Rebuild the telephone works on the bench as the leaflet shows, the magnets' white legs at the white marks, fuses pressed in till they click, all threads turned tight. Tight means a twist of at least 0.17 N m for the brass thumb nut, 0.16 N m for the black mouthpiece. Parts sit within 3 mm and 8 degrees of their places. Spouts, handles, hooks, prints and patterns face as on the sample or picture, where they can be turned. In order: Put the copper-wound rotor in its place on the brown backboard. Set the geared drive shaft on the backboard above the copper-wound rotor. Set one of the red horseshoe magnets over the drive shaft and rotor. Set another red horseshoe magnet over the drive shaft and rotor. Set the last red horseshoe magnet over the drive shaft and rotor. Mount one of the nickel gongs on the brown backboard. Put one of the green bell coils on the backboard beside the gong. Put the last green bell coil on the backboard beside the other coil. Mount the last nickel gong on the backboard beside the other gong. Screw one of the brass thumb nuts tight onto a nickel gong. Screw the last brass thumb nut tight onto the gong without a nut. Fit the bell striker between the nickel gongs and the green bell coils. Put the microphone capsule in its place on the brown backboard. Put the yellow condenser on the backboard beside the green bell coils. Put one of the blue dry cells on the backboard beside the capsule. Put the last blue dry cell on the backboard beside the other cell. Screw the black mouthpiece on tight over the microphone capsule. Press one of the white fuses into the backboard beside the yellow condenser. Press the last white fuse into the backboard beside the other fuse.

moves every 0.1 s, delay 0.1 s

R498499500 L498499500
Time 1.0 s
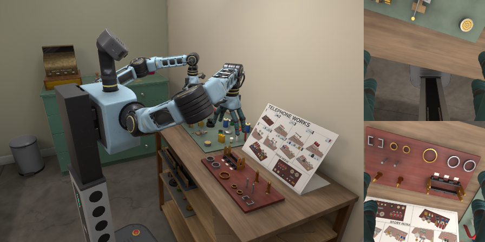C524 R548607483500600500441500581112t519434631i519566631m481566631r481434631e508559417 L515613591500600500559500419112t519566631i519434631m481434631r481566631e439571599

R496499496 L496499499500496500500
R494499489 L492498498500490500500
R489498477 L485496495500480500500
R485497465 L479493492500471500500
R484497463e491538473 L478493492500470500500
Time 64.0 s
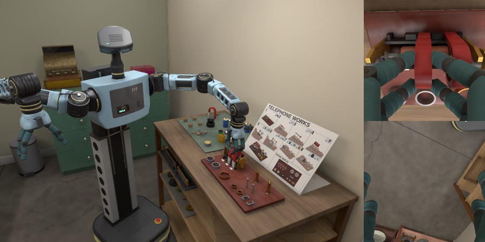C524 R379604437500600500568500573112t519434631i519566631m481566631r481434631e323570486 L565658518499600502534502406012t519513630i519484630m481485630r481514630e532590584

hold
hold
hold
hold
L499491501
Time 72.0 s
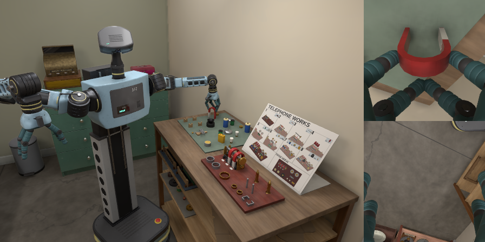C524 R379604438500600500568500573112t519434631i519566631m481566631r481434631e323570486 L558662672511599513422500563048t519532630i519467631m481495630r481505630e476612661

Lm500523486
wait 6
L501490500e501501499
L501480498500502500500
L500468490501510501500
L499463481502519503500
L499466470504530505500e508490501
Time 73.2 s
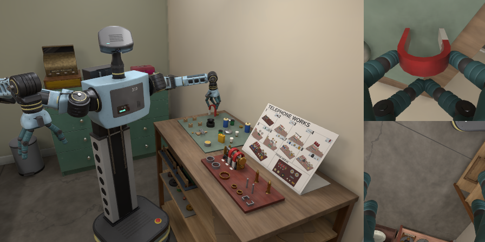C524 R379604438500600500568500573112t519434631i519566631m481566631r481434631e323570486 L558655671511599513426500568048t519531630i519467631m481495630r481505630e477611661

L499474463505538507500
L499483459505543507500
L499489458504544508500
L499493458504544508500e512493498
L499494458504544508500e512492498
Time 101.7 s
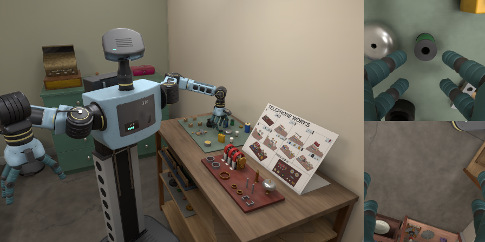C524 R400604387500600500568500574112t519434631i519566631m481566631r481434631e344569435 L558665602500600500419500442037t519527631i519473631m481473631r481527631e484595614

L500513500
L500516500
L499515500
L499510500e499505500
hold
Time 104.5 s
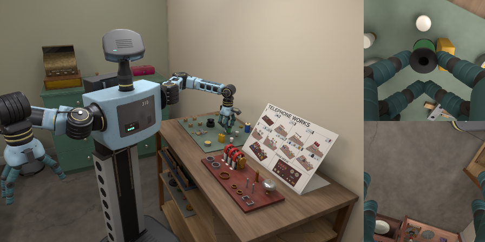C524 R400604387500600500568500574112t519434631i519566631m481566631r481434631e344570435 L566656579500600500427500432021t519518630i519481631m481494626r481506626e498594613

L519493435500490499500
L517493434500489499500
L514493433499489499500
L511492433499489499500
L508492433499489499500
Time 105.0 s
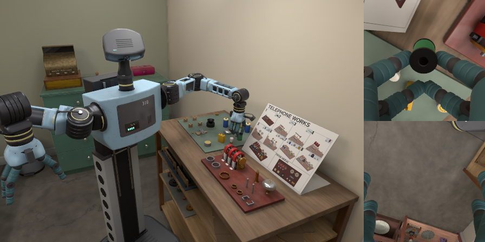C524 R400604387500600500568500574112t519434631i519566631m481566631r481434631e344570435 L576653550500600501439501421021t519518630i519481631m481494626r481506626e521594603

L505492433500489499500
L501492432500489500500
L497492432499489500500
L494492433499489499500i500527487
L491493433499489499500e525494450
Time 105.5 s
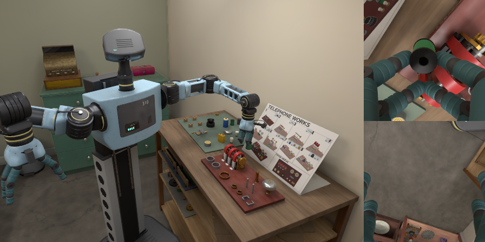C524 R400604387500600500568500574112t519434631i519566631m481566631r481434631e344570435 L579650520500600502454501411021t519518630i519481631m481494626r481506626e540592585

L488493434500489499500e522494448
L486492434500489499500e519494444
L485492435499490499500e514495445
L485493435499490499500e510495442
L485496437499490499500e506496441
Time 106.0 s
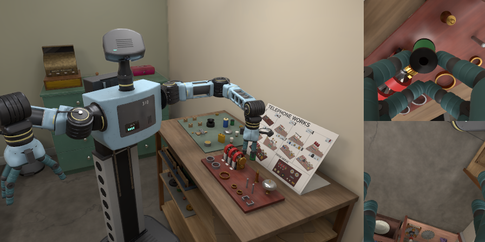C524 R400604387500600500568500574112t519434631i519566631m481566631r481434631e344570435 L575647490501600502469502405021t519518630i519481631m481494626r481506626e551590562

L485501440499490499500e501498444
L486511447499491499500
L489521457499493499500
L494525472
L497525487499498499500
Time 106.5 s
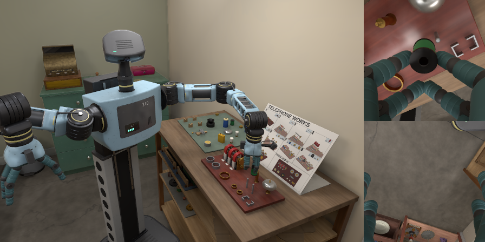C524 R400604387500600500568500574112t519434631i519566631m481566631r481434631e344570435 L570649464501600502483503401021t519518630i519481631m481494626r481506626e552590538

L500517498
L500508502
hold
hold
hold
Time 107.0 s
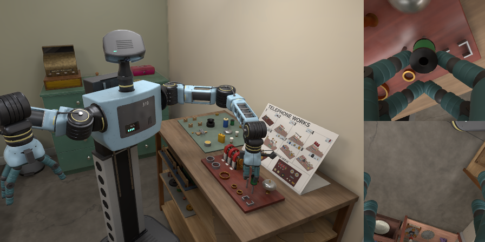C524 R400604387500600500568500574112t519434631i519566631m481566631r481434631e344570435 L569656460502600502485502401021t519518630i519481631m481494626r481506626e552593534

hold
hold
L500499503
hold
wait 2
L500501501
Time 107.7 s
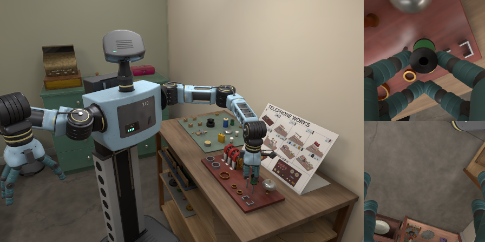C524 R400604387500600500568500574112t519434631i519566631m481566631r481434631e344570435 L569656461502600502485502401021t519518630i519481631m481494626r481506626e552593534

L500504501
L500509501500500501500
L500513501
L500516501
L500518501
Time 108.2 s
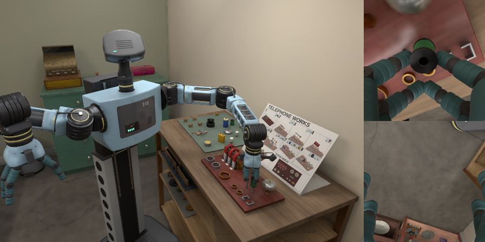C524 R400604387500600500568500574112t519434631i519566631m481566631r481434631e344570435 L569660461501600502485502401021t519518630i519481631m481494626r481506626e552594534

L500519501t500485494
L499519501
L499518502
L499515502
L500510502
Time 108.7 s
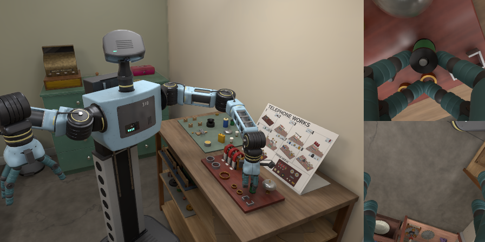C524 R400604387500600500568500574112t519434631i519566631m481566631r481434631e344570435 L569668461501600502485502401021t519518630i519481631m481494626r481506626e552597533

L500504501
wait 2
Lt500489496i500521491m500508496r500492496
Lt500496499i500507498m500503499r500497499
Lt500501500i500499500m500499500r500501500
Lt500503500i500497500m500497500r500503500
Lt500505500i500495500m500495500r500505500
Lt500506500i500495500m500488502r500512502
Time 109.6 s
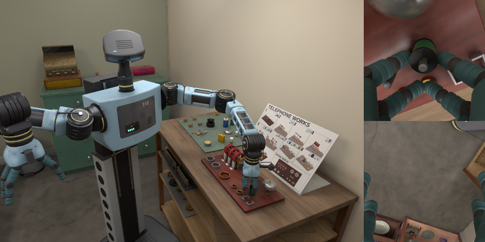C524 R400604387500600500568500574112t519434631i519566631m481566631r481434631e344570435 L569670461501600502485502401025t519520630i519479631m481493627r481507627e552599533

Lm500487503r500513503
Lt500501500i500499500m500488503r500512503
Li500501500m500492502r500508502
Lt500499501m500495502r500505502
hold
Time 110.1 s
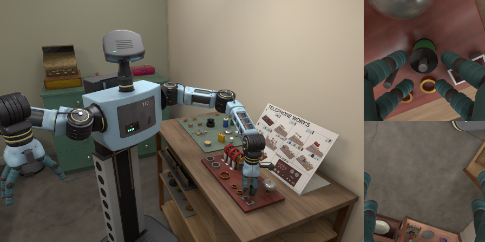C524 R400604387500600500568500574112t519434631i519566631m481566631r481434631e344570435 L569670461501600502485502401034t519525630i519475631m481479630r481521630e552599533

Lm500498501r500502501
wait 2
L500490501
L500479502
L500464504
L500455508t500502500i500498500m500498500r500502500
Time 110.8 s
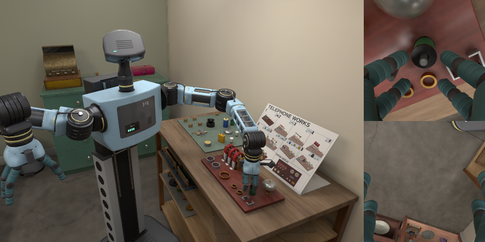C524 R400604387500600500568500574112t519434631i519566631m481566631r481434631e344570435 L570666461501600502485502401033t519524631i519476631m481476631r481524631e552597533

L502452519500501500500
L504456532m500498500r500502500
L507467546500502501500
L509477556500503501500
L510489563501503501500
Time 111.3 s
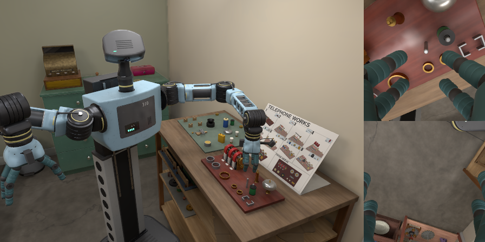C524 R400604387500600500568500574112t519434631i519566631m481566631r481434631e344570435 L571648472501600501483501401037t519526631i519474631m481474631r481526631e553590544

L510496566501503501500e493499557
L510502568501503501500e488499557
L510505569501503501500e484503557
L510508569500503500500e479506556
L510508569500503500500
